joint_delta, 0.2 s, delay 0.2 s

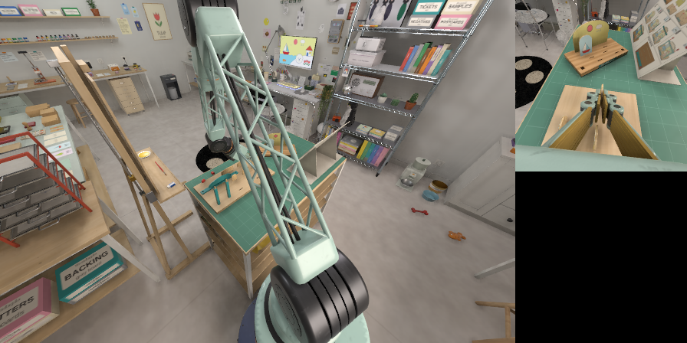R joints 17 47 117 -89 43 156, 680 -435 94, -1 -71 -71, -100 0 0, 3. Torso joints 164. Camera 40 152 770, 53 -52 -67, -70 -72 0

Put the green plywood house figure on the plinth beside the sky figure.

R508465470603518319498
